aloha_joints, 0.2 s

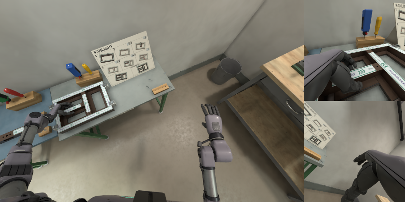R joints -32 8 129 0 -23 0, 402 -292 197, 61 -5 -79, 79 14 60, 96, tips 15 -12 123, 26 105 124, 5 106 125, -16 106 122, -40 102 103. L joints -3 53 58 109 -35 -20, 415 621 48, 28 -49 -82, -88 -48 -1, 45, tips 15 -17 125, 23 -77 125, 5 -76 125, -13 -77 122, -34 -76 110. Torso joints 608. Base. Camera 216 4 845, 36 3 -93, 8 -100 0
[-0.058, 0.925, 1.007, 1.900, -0.614, -0.355, 0.46, 0.015, -0.017, 0.125, 0.023, -0.077, 0.125, 0.005, -0.076, 0.125, -0.013, -0.077, 0.122, -0.034, -0.076, 0.110, -0.550, 0.148, 2.247, -0.003, -0.395, 0.003, 1.00, 0.015, -0.012, 0.123, 0.026, 0.105, 0.124, 0.005, 0.106, 0.125, -0.016, 0.106, 0.122, -0.040, 0.102, 0.103, 0.608, 0.000, 0.000, 0.000]

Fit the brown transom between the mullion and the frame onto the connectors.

[-0.144, 0.999, 1.121, 1.923, -0.569, -0.261, 0.49, 0.015, -0.016, 0.124, 0.024, -0.077, 0.125, 0.005, -0.077, 0.125, -0.014, -0.079, 0.122, -0.035, -0.080, 0.110, -0.550, 0.144, 2.248, -0.001, -0.396, -0.002, 1.00, 0.015, -0.012, 0.123, 0.026, 0.105, 0.124, 0.005, 0.106, 0.125, -0.016, 0.106, 0.122, -0.040, 0.102, 0.103, 0.608, 0.000, 0.000, 0.000]
